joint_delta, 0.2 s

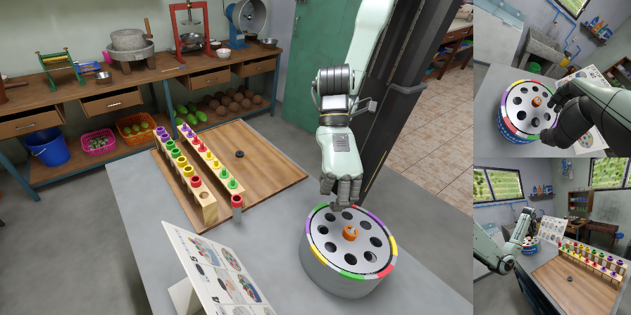R joints -33 13 118 19 -97 -23, 460 346 201, 0 1 -100, 43 90 1, 50, tips 19 22 149, 31 91 150, 8 90 150, -13 48 79. Torso joints 773. Camera 840 595 648, -32 -69 -65, -90 43 0

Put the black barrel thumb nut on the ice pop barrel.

R563468521529490454501t500499500r500500500
